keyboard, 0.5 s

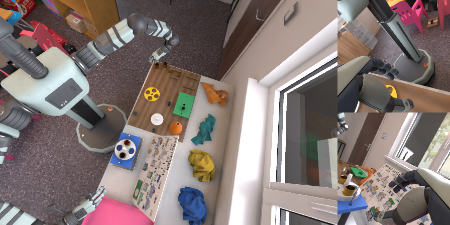R -255 823 -97, 27 75 60, 82 -51 27, 50, tips 13 8 105, 20 71 105, 5 71 105, -8 34 55. L -11 887 729, -12 98 17, 82 0 58, 49, tips 12 -8 105, 20 -70 105, 6 -70 105, -8 -34 55. Base. Camera 1829, 9 93 35, 100 -10 0

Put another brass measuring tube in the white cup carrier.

L> d16 f74 w70 e12 j1
